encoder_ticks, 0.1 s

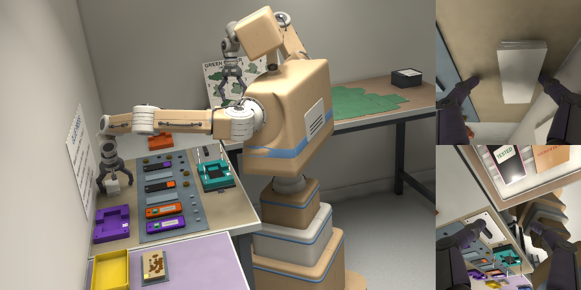R joints 143 43 -124 104 -73 44 -45, 372 -286 185, -6 23 -97, -97 -24 0, 68, tips 0 -43 146, 0 42 147. L joints 103 27 -124 52 -48 29 -4, 595 310 12, 26 -24 -93, 67 75 0, 92, tips 0 55 146, 0 -54 147. Torso joints 398. Base. Camera -634 1449 810, 50 -77 -39, -86 -49 -12
3674,2537,633,3229,1215,2550,1537,68,0,-43,146,0,42,147,3224,2357,634,2645,1502,2374,1998,92,0,55,146,0,-54,147,398,0,0,2048

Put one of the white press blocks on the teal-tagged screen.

3674,2537,633,3229,1215,2550,1537,69,0,-43,146,0,42,147,3224,2358,636,2649,1502,2370,1999,88,0,49,146,0,-48,147,398,0,0,2048
